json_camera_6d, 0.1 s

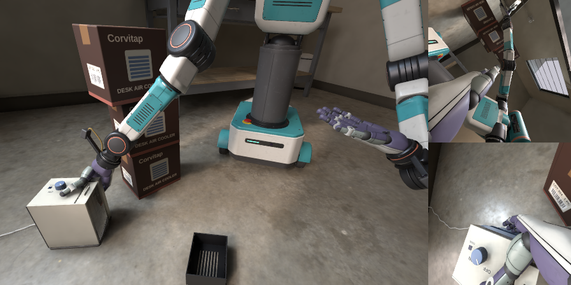R -413 153 591, -57 71 -41, -29 29 91, 93, tips 15 -21 116, 22 115 112, 4 117 116, -13 117 112, -28 112 90. L 338 -88 440, -30 -85 -43, 79 2 -61, 27, tips 56 -104 74, 27 -141 92, 5 -150 97, -17 -142 92, -40 -121 80. Camera 575, 5 -87 -49
{"right": {"position": [-0.413, 0.153, 0.591], "rotation": [-0.766, -0.641, -0.044, -0.292, 0.286, 0.913], "gripper": 0.093, "thumb": [0.015, -0.021, 0.116], "index": [0.022, 0.115, 0.112], "middle": [0.004, 0.117, 0.116], "ring": [-0.013, 0.117, 0.112], "little": [-0.028, 0.112, 0.090]}, "left": {"position": [0.338, -0.088, 0.440], "rotation": [-0.527, 0.521, -0.672, 0.795, 0.021, -0.607], "gripper": 0.027, "thumb": [0.056, -0.104, 0.074], "index": [0.027, -0.141, 0.092], "middle": [0.005, -0.150, 0.097], "ring": [-0.017, -0.142, 0.092], "little": [-0.040, -0.121, 0.080]}}

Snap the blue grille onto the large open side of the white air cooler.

{"right": {"position": [-0.411, 0.155, 0.589], "rotation": [-0.770, -0.636, -0.045, -0.297, 0.296, 0.908], "gripper": 0.093, "thumb": [0.015, -0.022, 0.116], "index": [0.021, 0.115, 0.112], "middle": [0.004, 0.117, 0.116], "ring": [-0.013, 0.117, 0.112], "little": [-0.028, 0.112, 0.091]}, "left": {"position": [0.338, -0.088, 0.440], "rotation": [-0.527, 0.521, -0.672, 0.795, 0.021, -0.607], "gripper": 0.027, "thumb": [0.055, -0.104, 0.074], "index": [0.027, -0.141, 0.092], "middle": [0.005, -0.149, 0.098], "ring": [-0.017, -0.142, 0.092], "little": [-0.040, -0.120, 0.080]}}
